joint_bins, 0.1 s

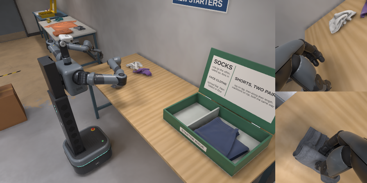R joints 67 48 -64 114 82 -91 -12, 479 -78 69, -2 -57 -82, 0 82 -57, 5, tips 18 39 122, 25 61 124, 6 61 124, -13 57 122. L joints 74 118 -77 139 73 -51 57, 495 343 184, 0 0 -100, -100 -8 0, 47, tips 16 -15 124, 26 -78 125, 6 -78 124, -15 -78 121. Torso joints 569. Base. Camera -363 -1563 1076, 48 67 -56, 79 -61 -6

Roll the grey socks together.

133 122 123 126 125 122 128 0 128 128 128 128 128 128 128 128 128 128 128 128 128 128 128 128 128 128 128 125 128 128 128 128 128 128 128 128 128 128 128 128 128 128 128 128
